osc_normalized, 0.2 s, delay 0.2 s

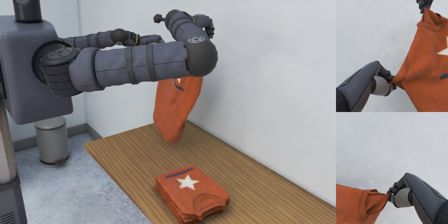R 655 -98 542, 63 18 -76, 73 20 65, 0, tips 15 40 125, 21 52 126, 2 47 125, -12 47 122, -28 49 110. L 665 155 411, 61 -22 -76, -71 26 -65, 0, tips 13 -39 125, 22 -51 126, 3 -49 125, -12 -47 122, -28 -49 110. Base. Camera -174 -947 769, 57 70 -43, 79 -60 6

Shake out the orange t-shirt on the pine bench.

[0.159, -0.026, -0.005, 0.016, -0.094, 0.000, 1.00, 0.000, 0.000, 0.000, 0.000, 0.000, 0.000, 0.000, 0.000, 0.000, 0.000, 0.000, 0.000, 0.000, 0.000, 0.000, 0.172, -0.028, -0.003, -0.042, -0.097, 0.004, 1.00, 0.000, 0.000, 0.000, 0.000, 0.000, 0.000, 0.000, 0.000, 0.000, 0.000, 0.000, 0.000, 0.000, 0.000, 0.000, 0.000, 0.000, 0.000]
